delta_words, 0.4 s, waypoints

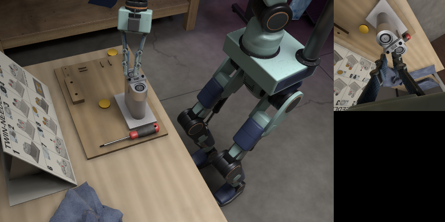R -31 840 854, -3 90 -44, 100 0 -6, 16. Camera 1851, 7 77 64, 100 -9 0

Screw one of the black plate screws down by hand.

R down 5 near 5 tipaway 14 ccw 46 tipleft 15
